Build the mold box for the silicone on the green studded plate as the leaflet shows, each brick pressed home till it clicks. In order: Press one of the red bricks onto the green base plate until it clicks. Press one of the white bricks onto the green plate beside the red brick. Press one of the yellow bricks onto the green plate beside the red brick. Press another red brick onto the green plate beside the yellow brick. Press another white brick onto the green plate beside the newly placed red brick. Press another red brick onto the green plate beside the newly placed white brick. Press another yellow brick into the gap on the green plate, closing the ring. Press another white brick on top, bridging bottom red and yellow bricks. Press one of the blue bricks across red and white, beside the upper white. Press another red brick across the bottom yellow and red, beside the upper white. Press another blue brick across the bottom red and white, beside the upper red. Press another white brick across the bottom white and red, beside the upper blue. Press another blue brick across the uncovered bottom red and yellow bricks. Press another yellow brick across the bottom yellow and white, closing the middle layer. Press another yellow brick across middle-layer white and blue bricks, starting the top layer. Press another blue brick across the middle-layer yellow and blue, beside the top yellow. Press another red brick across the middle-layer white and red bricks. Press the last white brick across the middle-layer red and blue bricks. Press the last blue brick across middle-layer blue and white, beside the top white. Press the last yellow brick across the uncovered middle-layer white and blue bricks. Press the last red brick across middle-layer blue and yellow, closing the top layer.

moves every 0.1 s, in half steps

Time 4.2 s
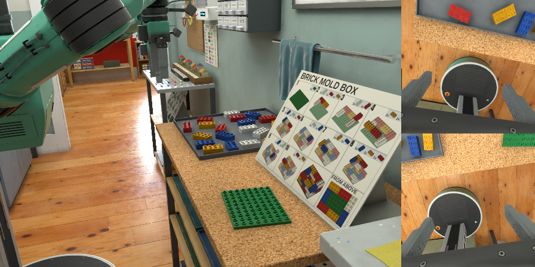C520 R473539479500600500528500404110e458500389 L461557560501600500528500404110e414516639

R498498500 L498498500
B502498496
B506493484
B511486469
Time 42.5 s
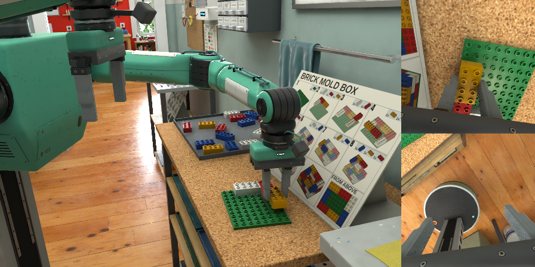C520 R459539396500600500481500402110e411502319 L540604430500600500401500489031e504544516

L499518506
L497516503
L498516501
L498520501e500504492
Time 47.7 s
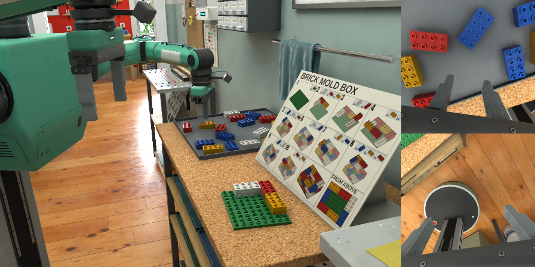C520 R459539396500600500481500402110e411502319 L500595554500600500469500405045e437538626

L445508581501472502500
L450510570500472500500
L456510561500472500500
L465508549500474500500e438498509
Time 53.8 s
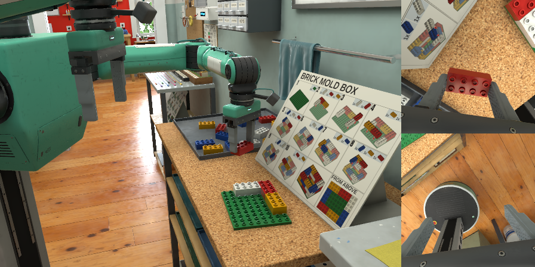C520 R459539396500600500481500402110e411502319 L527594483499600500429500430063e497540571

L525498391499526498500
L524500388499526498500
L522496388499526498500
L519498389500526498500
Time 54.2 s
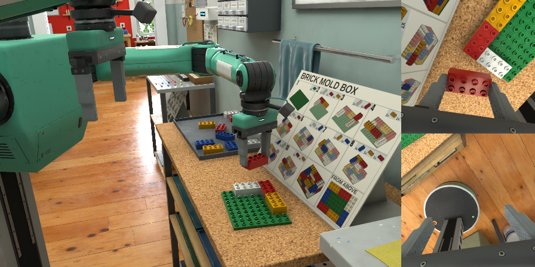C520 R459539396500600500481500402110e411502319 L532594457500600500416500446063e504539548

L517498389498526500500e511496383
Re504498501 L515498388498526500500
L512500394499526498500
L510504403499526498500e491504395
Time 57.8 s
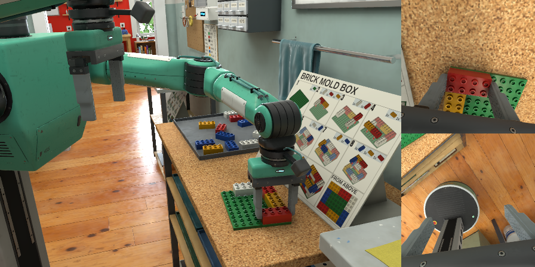C520 R458539396500600500481500402110e411502319 L537608418500600500401500489063e500547503

hold
L497520503
L497506503
L497504503
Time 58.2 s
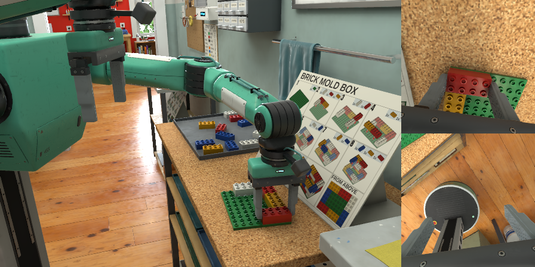C520 R459539396500600500481500402110e411502319 L537608418500600500401500489063e501547503

hold
hold
hold
L498498501500500500500
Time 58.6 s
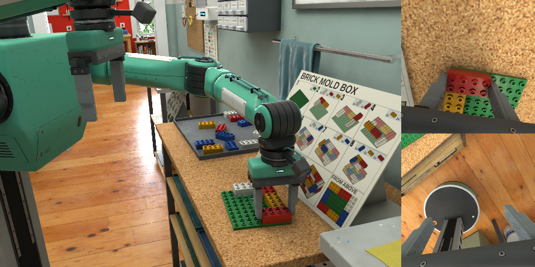C520 R459539396500600500481500402110e411502319 L537608418500600500401500489063e501547504

hold
hold
hold
L499498504500500500514
hold
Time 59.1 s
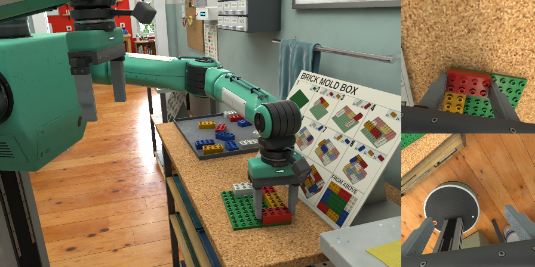C520 R459539396500600500481500402110e411502319 L537608418500600500401500489063e501547504

hold
L498498501
L498496501
L498484501
L500468502500500502500
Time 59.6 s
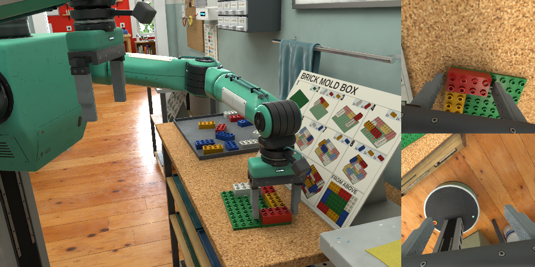C520 R459539396500600500481500402110e411502319 L537607418500600500401500489077e501546504

L500456506
L499450514500496500500
L499454529500488500500
L501464544500480500500
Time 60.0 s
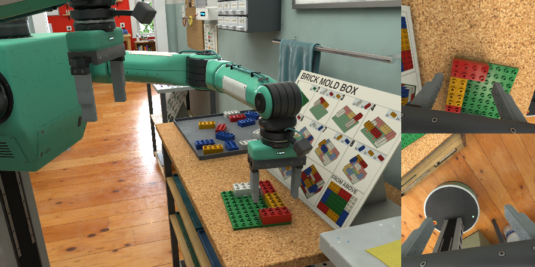C520 R459539396500600500481500402110e411502319 L537599419499600500401499486077e502542507

L501476560500470500500
L500486574500464500500e513490571
L498492584500462500500
L496496590500460500500
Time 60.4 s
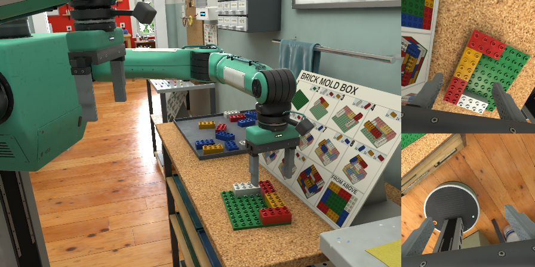C520 R459539396500600500481500402110e411502319 L537594435500600500408500461077e505540522

L493498593500460500500
L493498593501460502500
L489498592501462502500
L490500590500462500500e492498582
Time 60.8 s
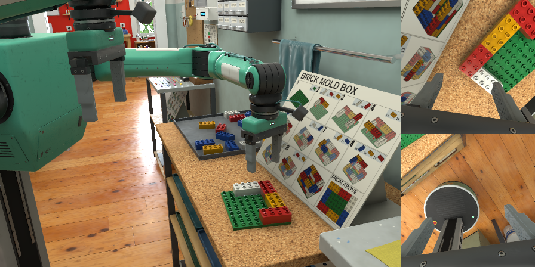C520 R459539396500600500481500402110e411502319 L536594454500600500423500436077e504541541

L489500592500462500500
L489498592500460500500
L489498592500460502500
L489498592501462502500
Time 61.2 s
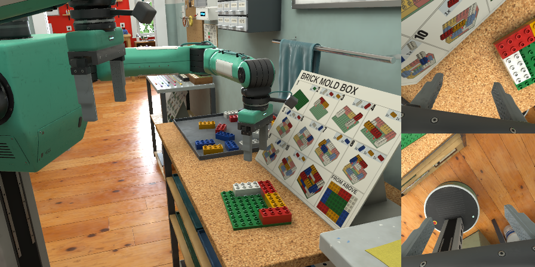C520 R459539396500600500481500402110e411503319 L534594473500600499444499417077e501541560

L489498592502462500500
L492498591500460500500
L496500592500460500500e465498576
L498500590502462500500e464496569
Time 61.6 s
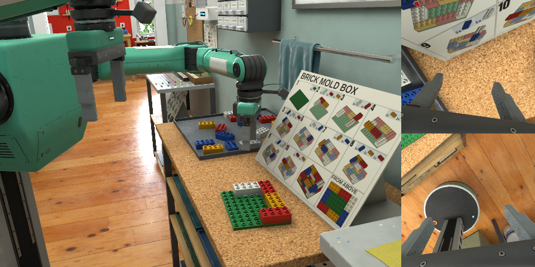C520 R459539396500600500481500402110e411502319 L533594492500600499470499405077e494542577

L500498591502462500500e463494565
L502500591500462500500e462496561
L508496591500460500500
L513498590500460500500
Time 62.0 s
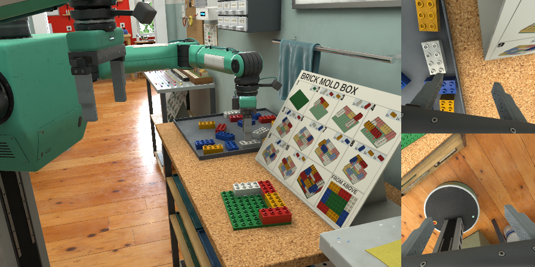C520 R459539396500600500481500402110e411502319 L534594511500600500498500400077e485541591

L517500589502460500500
L521502588502462500500
L526502585500462500500
L533506584500462500500
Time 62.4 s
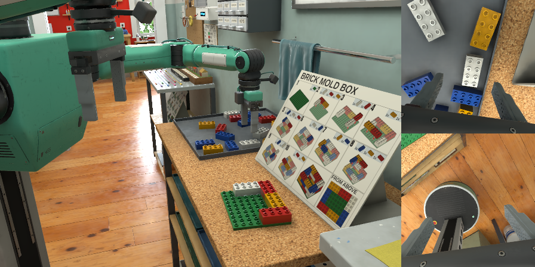C520 R459539396500600500481500402110e411502319 L539595530500600500527500404077e477541600

L534508579500460500500
L536510569502460499500e489494512
L535508558502462499500e495498505
L531508549500462498500e500504500
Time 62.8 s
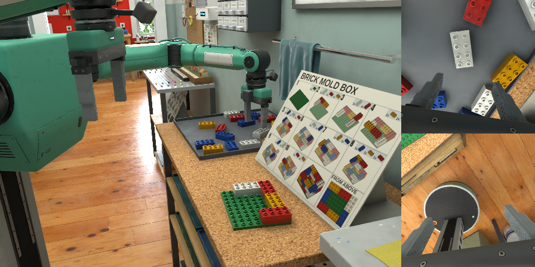C520 R459539396500600500481500402110e411502319 L546597545500600500553500415077e474541604

L525510539500464500500e500502500
L521508530500468500500
L514502518502474499500
L508502510502482499500
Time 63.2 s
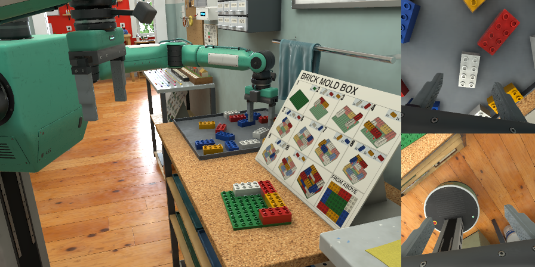C520 R459539396500600500481500402110e411503319 L551599552500600500571500430077e474541604

L501500504500492500500
hold
L498498500
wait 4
L499498498
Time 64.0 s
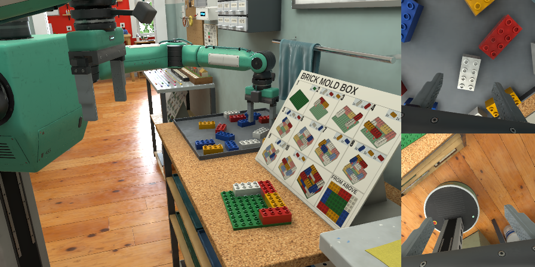C520 R459539396500600500481500402110e411503319 L552599552499600500574500433077e474542604

hold
hold
hold
L498500501500500500468
L500502502
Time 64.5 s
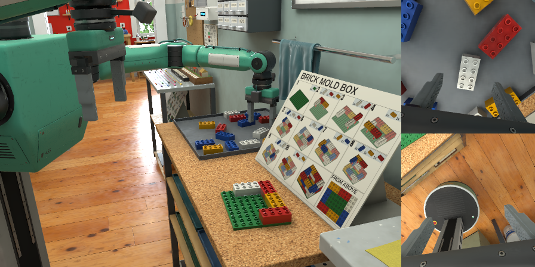C520 R459539396500600500481500402110e411503319 L552599552499600500574500433075e474542603

L500504502
L498506500
L498512500
L498520500
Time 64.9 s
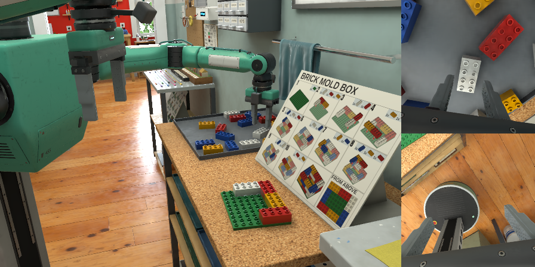C520 R459539396500600500481500402110e411503319 L552601552499600500574500433045e474542603

L498526500
L498526500
L498522500
L498516500
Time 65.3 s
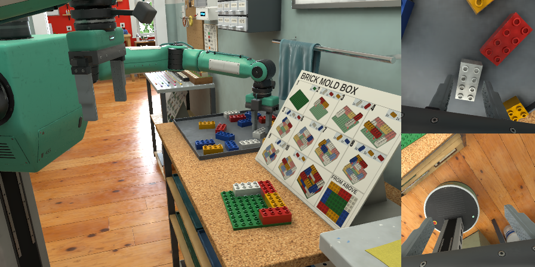C520 R459539396500600500481500402110e411503319 L552607552499600500574500433045e474544603

hold
hold
L498498500
hold
L498498500500498498460
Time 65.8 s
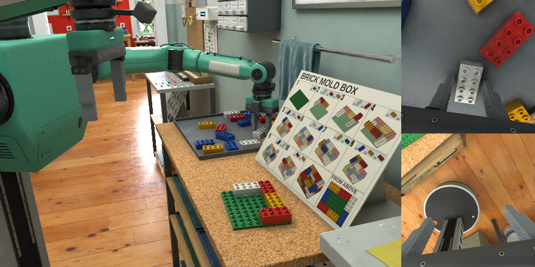C520 R459539396500600500481500402110e411503319 L552608552500600500574500433045e474545603

L498498500500500498460
L498498501500500500464
hold
L498494500
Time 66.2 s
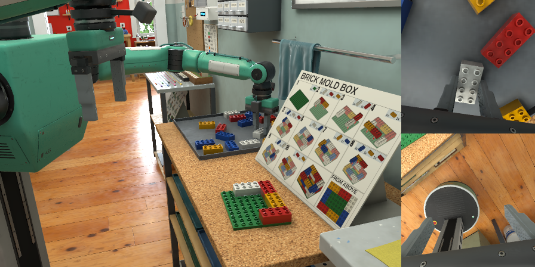C520 R459539396500600500481500402110e411503319 L552608552500600500574500433031e474545603

L498480500
L497460497
L493448494
L489446487500502500500
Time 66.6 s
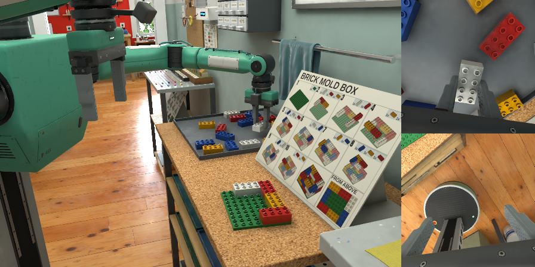C520 R459539396500600500481500402110e411503319 L551600552500600500574500433031e474543604

L480456472500506500500
L470466453500508500500e505486495
L461476435500512500500e511486490
L454486420500514500500
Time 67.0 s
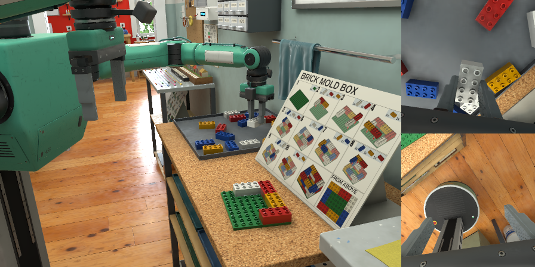C520 R459539396500600500481500402110e411502319 L545594541500600500569500428031e475540603

L451494407500514500500
L454496402500514502500
L457498399500514502500
L462498396500514500500
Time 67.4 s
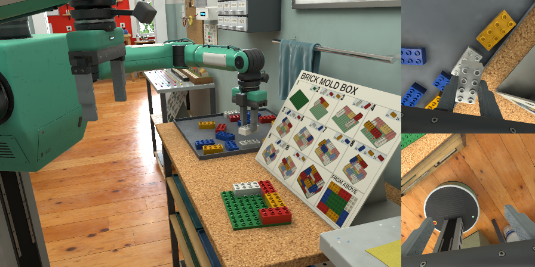C520 R459539396500600500481500402110e411503319 L536594520500600500561500421031e481541597

L467498393500514500500e545498443
L471498392500514500500
L475496393498514500500
L479498394498514500500
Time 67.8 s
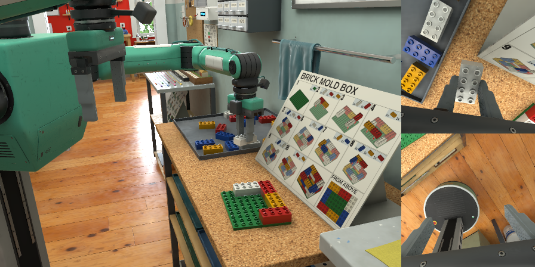C520 R459539396500600500481500402110e411502319 L530594497500600500553500415031e490541583

L483498393500514500500
L484498391500514500500e544498408
L486498389500516500500
L488498392498514500500
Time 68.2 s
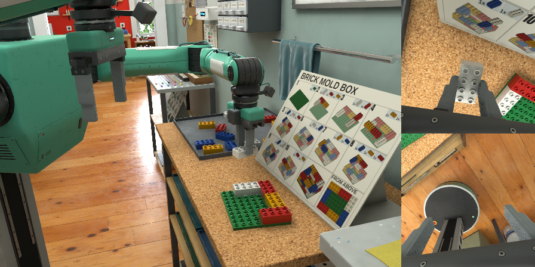C520 R459539396500600500481500402110e411503319 L528594477500600501545501411031e499541565

L488498392498514500500
L488498392498514500500
L488498392499514498500e517496397
L488498392500514498500
